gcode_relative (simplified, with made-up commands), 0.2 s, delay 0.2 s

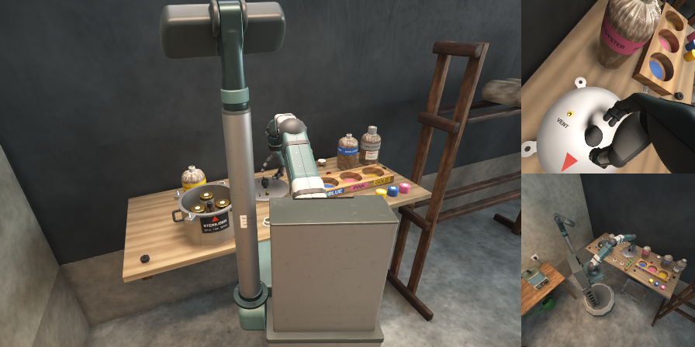R 700 123 95, -6 60 -80, 8 -79 -60, 52, tips 15 13 124, 23 81 126, 7 80 125. Base. Camera -577 114 762, 89 3 -46, 2 -100 -4

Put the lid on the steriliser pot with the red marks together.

G91 G1 X-0.3 Y7.5 Z-16.4 A0.1 B0.0 C1.0 S43.6
M100 (thumb) -0.2 7.7 -1.1
M100 (index) 0.0 -4.4 -0.3
M100 (middle) 0.0 -4.2 -1.0
